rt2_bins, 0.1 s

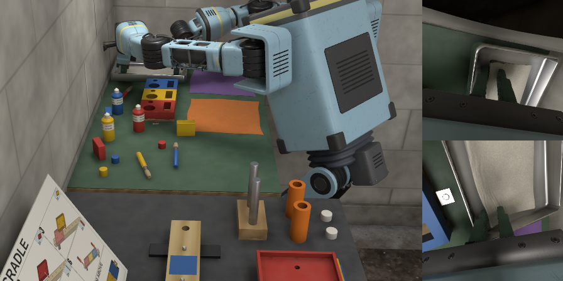R 594 88 29, 34 -16 -93, 65 -67 36, 18. L 739 234 28, 34 -16 -93, 64 -68 35, 18. Base. Camera -907 1424 898, 60 -62 -50, -70 -71 3

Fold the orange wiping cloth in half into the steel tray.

0 128 128 131 128 128 128 213 127 128 131 128 128 128 214 128 128 128
